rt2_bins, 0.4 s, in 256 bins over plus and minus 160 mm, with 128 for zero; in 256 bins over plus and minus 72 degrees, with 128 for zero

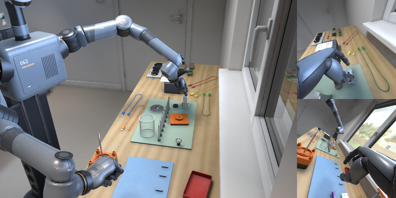R 694 -183 178, 4 49 -87, 8 86 50, 18, tips 17 23 123, 26 70 125, 6 44 75, -13 40 67. L 578 582 107, 40 15 -90, 49 -87 7, 17, tips 17 -23 124, 26 -69 125, 6 -44 75, -13 -40 67. Base. Camera 1133 -595 797, -50 71 -49, 83 56 -3

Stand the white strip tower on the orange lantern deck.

0 128 128 128 128 128 128 208 128 128 128 128 128 128 128 128 128 128 128 128 126 127 114 128 128 128 208 128 128 128 128 128 128 128 128 128 128 128 128 128 128 128
